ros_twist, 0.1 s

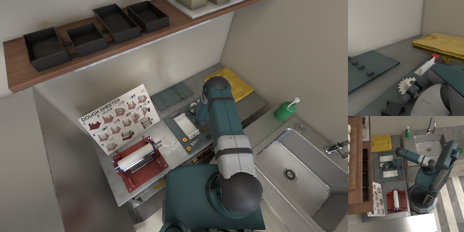R 642 63 34, 37 50 -78, 80 -60 0, 18, tips 15 24 124, 15 70 126, 6 43 74. Base. Camera 9 174 971, 53 1 -85, 1 -100 0

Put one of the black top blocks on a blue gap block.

twist: {linear: {x: 0.009, y: 0.009, z: -0.017}, angular: {x: 0.00, y: 0.00, z: 0.00}}
gripper: {position: 0.018}
thumb: {thumb_x: 0.000, thumb_y: 0.000, thumb_z: 0.000}
index: {index_x: 0.000, index_y: 0.000, index_z: 0.000}
middle: {middle_x: 0.000, middle_y: 0.000, middle_z: 0.000}
cmd_vel: {linear: {x: 0.000, y: 0.000}, angular: {z: 0.00}}
